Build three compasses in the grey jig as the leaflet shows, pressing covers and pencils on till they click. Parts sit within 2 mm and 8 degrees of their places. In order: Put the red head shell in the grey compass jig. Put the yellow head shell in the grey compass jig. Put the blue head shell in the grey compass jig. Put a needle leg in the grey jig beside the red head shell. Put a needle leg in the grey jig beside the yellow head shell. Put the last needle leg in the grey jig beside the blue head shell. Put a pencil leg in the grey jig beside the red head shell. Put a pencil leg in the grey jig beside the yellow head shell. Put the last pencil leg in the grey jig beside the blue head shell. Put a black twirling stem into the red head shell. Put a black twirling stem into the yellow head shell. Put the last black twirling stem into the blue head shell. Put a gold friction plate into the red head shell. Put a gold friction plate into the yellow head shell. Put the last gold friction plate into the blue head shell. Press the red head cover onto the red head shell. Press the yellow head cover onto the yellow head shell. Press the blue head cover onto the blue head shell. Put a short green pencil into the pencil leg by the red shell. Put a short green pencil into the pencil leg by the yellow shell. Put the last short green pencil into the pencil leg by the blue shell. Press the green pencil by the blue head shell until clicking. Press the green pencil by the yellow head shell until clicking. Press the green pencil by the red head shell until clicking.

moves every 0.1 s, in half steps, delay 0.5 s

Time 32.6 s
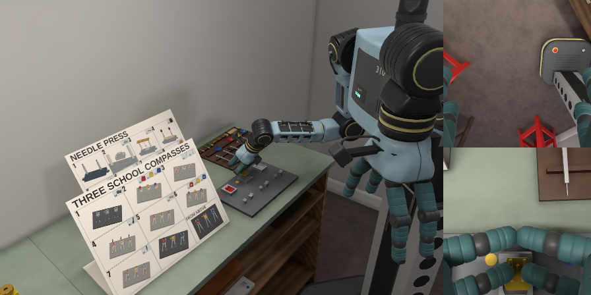C531 R507692532462587533565500576000t519493608i519507608m481511610r481489610e603647529 L555588345500600500482500598112t519566631i519434631m481434631r481566631e629546352

hold
hold
R501500504
hold
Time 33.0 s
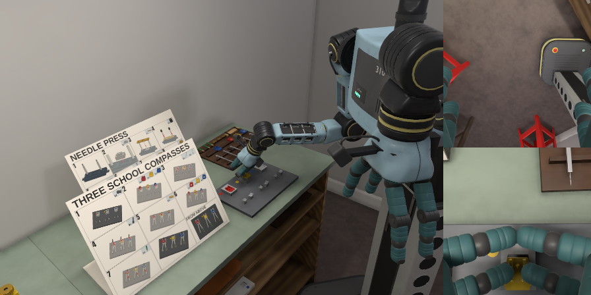C531 R508693531462587533565500576000t519493608i519507608m481511610r481489610e604647528 L554588345500600500482500598112t519566631i519434631m481434631r481566631e629546352

R501500504
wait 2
R503502503
R503506503
R503510503
R501510504
R501510504
R504506505
R507504502
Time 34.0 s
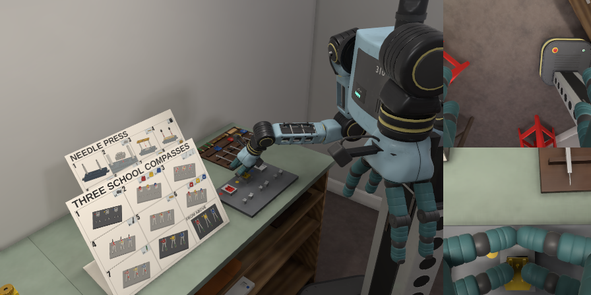C531 R508693531462587533565500576000t519493608i519507608m481511610r481489610e604647528 L554588345500600500482500598112t519566631i519434631m481434631r481566631e629546352

R507504496
R503504495m500497498r500504498
R499502496
R496500501
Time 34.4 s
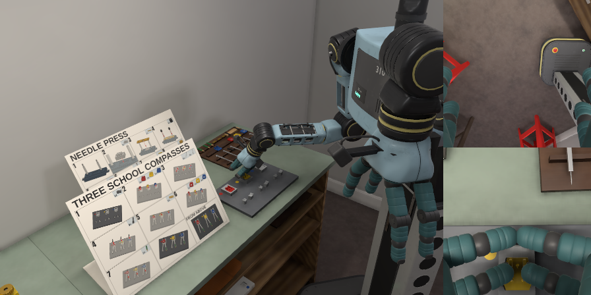C531 R508695531462587533565500576000t519493608i519507608m481511610r481489610e604647528 L554588345500600500482500598112t519566631i519434631m481434631r481566631e629546352

R494498505
R498500507
R501500504
Rt500498500i500502500m500498498r500501498
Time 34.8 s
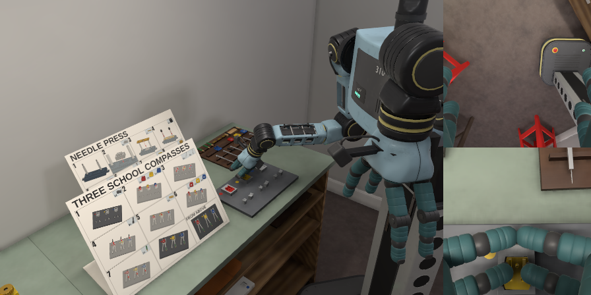C531 R508696531462587533566500576000t519493608i519507608m481511609r481489610e604647528 L554588345500600500482500598112t519566631i519434631m481434631r481566631e629546352

R504500502t500494501i500506501m500502499r500497499
Rt500492501i500509501m500504500r500495499
Rt500493501m500505500r500495500
hold
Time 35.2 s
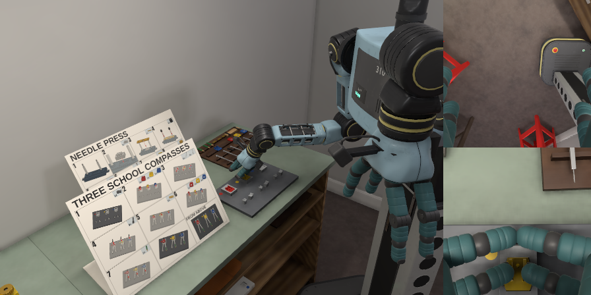C531 R508696531462587533565500576000t519493608i519507608m481511609r481489610e603647527 L555588345500600500482500598112t519566631i519434631m481434631r481566631e629546352

hold
hold
hold
hold
